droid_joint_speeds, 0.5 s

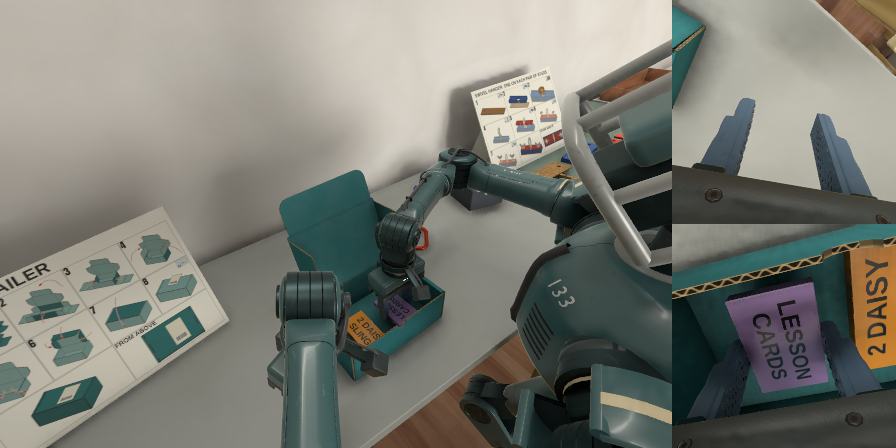R joints 91 17 -87 108 90 -94 114, 378 -8 44, 4 -3 -100, 41 91 -1, 54. L joints 117 66 -96 121 -79 94 -128, 396 268 151, 18 -1 -98, 5 100 0, 45. Torso joints 255. Base. Camera 184 451 633, 47 -66 -59, -85 -52 -10

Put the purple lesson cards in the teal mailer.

[-0.07, 0.00, -0.06, 0.01, -0.09, 0.06, 0.01, 0.35, 0.00, 0.00, 0.00, 0.00, 0.00, 0.00, 0.00, 0.59, 0.000, 0.000, 0.000, 0.000]
